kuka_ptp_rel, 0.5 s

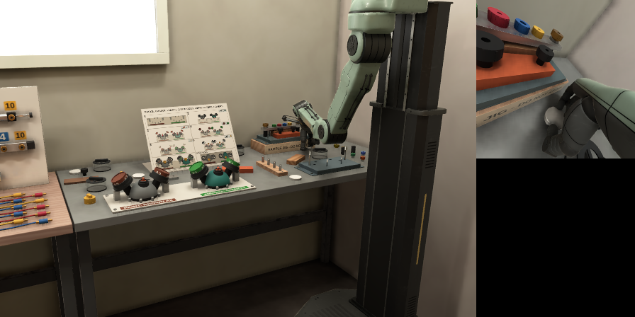R joints 104 29 74 -27 -77 48, -159 -630 7, 0 0 -100, -88 -47 0, 22, tips 23 27 129, 23 83 130, 8 52 85, -14 49 75. Torso joints 630. Base. Camera 1129 1110 568, -44 -86 -27, -89 46 0

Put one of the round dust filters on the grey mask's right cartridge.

PTP_REL {A1 0.00, A2 0.40, A3 2.68, A4 0.28, A5 -2.74, A6 -1.44}
GRIP(21.5)
SET_middle({middle_x 0.0, middle_y -0.3, middle_z 1.2})
SET_ring({ring_x 0.0, ring_y -0.1, ring_z 2.1})
